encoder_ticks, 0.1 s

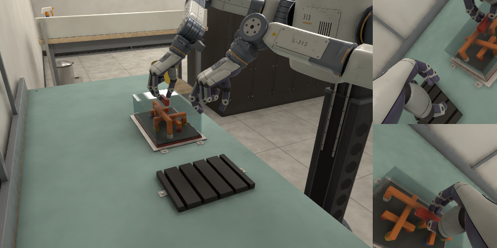R joints 107 34 -117 100 -117 58 -102, 622 -128 121, 1 0 -100, 100 1 1, 15, tips 15 31 124, 22 62 125, 6 62 125, -10 43 56, -22 42 51. L joints 82 41 -77 110 59 -74 50, 568 100 156, 0 0 -100, -94 33 0, 44, tips 15 -17 124, 23 -76 125, 6 -76 125, -10 -40 66, -21 -39 60. Torso joints 696. Base. Camera 922 747 470, -36 -82 -44, -92 40 -1
3270,2434,719,3190,711,2704,890,15,15,31,124,22,62,125,6,62,125,-10,43,56,-22,42,51,2982,2518,1166,3300,2720,1204,2621,44,15,-17,124,23,-76,125,6,-76,125,-10,-40,66,-21,-39,60,696,0,0,2048

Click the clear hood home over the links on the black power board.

3303,2442,735,3201,754,2728,864,50,15,10,124,23,83,125,6,83,125,-10,41,59,-22,40,54,2990,2536,1176,3307,2740,1197,2605,44,15,-17,124,23,-76,125,6,-77,126,-10,-40,66,-21,-39,60,696,0,0,2048
